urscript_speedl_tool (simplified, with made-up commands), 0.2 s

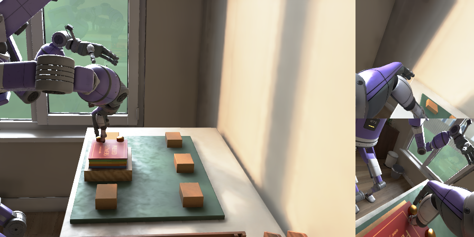R -253 519 1345, 0 100 0, -51 0 86, 17, tips 13 24 124, 15 69 125, 6 43 66, -10 41 59. L -300 315 1740, 62 45 -65, -72 0 -69, 96, tips 15 12 123, 21 -106 124, 4 -106 125, -13 -107 122. Base. Camera 625, 1 31 95, 100 -5 0

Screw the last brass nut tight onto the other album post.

right: speedl(in_tool([-0.001, -0.001, 0.006, 0.00, 0.00, 0.00]), a=5)
right: rq_move(230)
right: set_thumb([0.007, 0.031, 0.000])
right: set_index([0.000, -0.021, -0.001])
right: set_middle([0.000, -0.008, 0.025])
right: set_ring([0.000, -0.008, 0.026])
left: speedl(in_tool([0.000, 0.000, 0.000, 0.00, 0.00, 0.00]), a=5)
left: rq_move(0)
left: set_thumb([0.000, 0.000, 0.000])
left: set_index([0.000, 0.000, 0.000])
left: set_middle([0.000, 0.000, 0.000])
left: set_ring([0.000, 0.000, 0.000])
set_base([0.000, 0.000, 0.00])
